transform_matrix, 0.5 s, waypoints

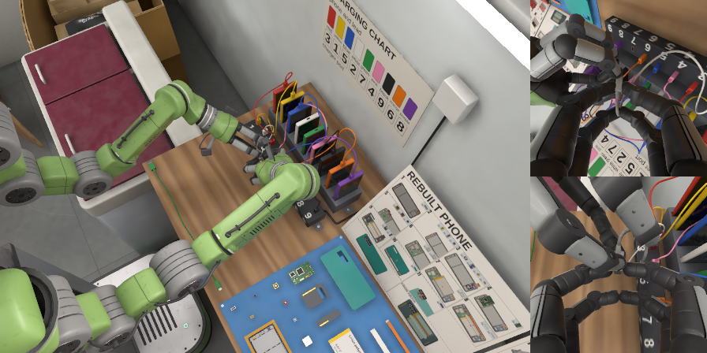R 592 17 155, 0 64 -77, 100 1 0, 10, tips 18 -14 131, 18 13 131, -18 8 130, -18 -7 131. L 604 45 193, 60 -57 -56, 7 74 -67, 1, tips 18 8 145, 18 -9 146, -18 -2 146, -18 7 147. Base. Camera 366 -433 1172, 19 37 -91, 87 -49 -2
right matrix: -0.006 1.000 -0.002 0.592 0.767 0.006 0.641 0.017 0.641 0.002 -0.767 0.155; gripper: 0.010; thumb: 0.018 -0.014 0.131; index: 0.018 0.013 0.131; middle: -0.018 0.008 0.130; ring: -0.018 -0.007 0.131
left matrix: -0.799 0.074 0.597 0.604 -0.361 0.735 -0.574 0.045 -0.481 -0.674 -0.561 0.193; gripper: 0.001; thumb: 0.018 0.008 0.145; index: 0.018 -0.009 0.146; middle: -0.018 -0.002 0.146; ring: -0.018 0.007 0.147
base: 0.000 0.000 0.000

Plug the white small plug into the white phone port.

right matrix: -0.005 1.000 -0.003 0.593 0.767 0.006 0.641 0.017 0.641 0.001 -0.767 0.155; gripper: 0.026; thumb: 0.018 -0.021 0.130; index: 0.018 0.020 0.130; middle: -0.018 0.020 0.130; ring: -0.018 -0.019 0.131
left matrix: -0.792 0.068 0.607 0.603 -0.369 0.739 -0.564 0.045 -0.487 -0.671 -0.560 0.194; gripper: 0.000; thumb: 0.018 -0.020 0.127; index: 0.018 0.032 0.115; middle: -0.018 0.040 0.112; ring: -0.018 -0.037 0.112
